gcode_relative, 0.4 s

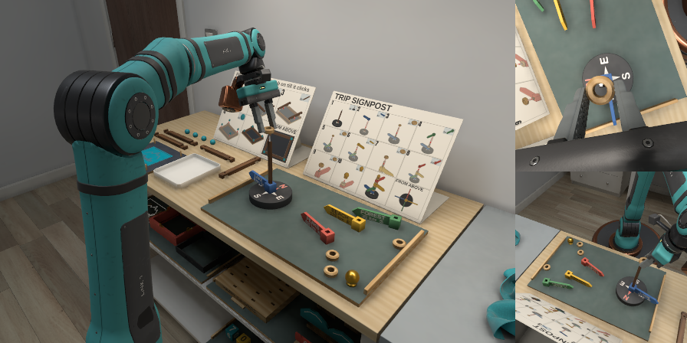R 594 296 242, 1 -38 -93, -100 -4 0, 31. Camera 39 -519 624, 47 75 -47, 83 -55 -3

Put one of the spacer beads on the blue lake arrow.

G91 G1 X0.3 Y-2.4 Z-21.3 A0.0 B0.0 C0.0 S20.0
